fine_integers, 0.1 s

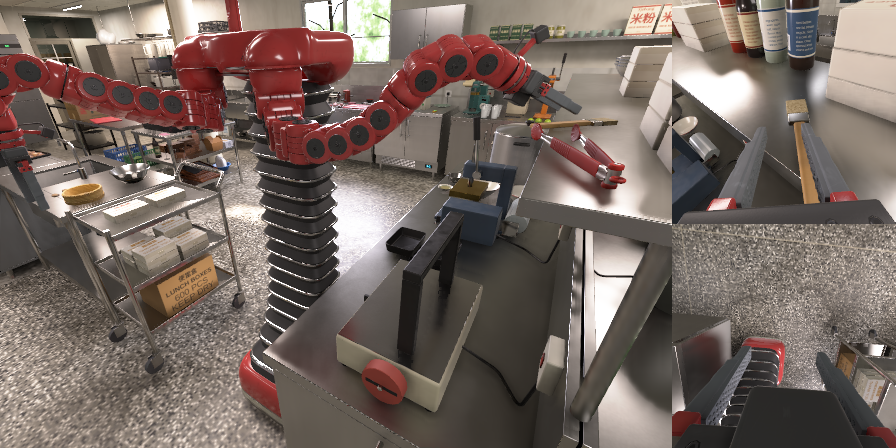R 655 -169 437, 0 0 -100, 0 -100 0, 80. L -31 867 622, -60 67 -44, 75 67 1, 42. Camera 856 873 747, -73 -50 -47, -56 83 -3
65497,-16860,43724,31400,-15,-35,8000,-3105,86653,62206,-8386,-18854,-5368,4187

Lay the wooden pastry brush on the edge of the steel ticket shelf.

65460,-16821,43744,31408,-1,-16,8000,-3232,82989,62692,-8376,-18874,-5272,4187
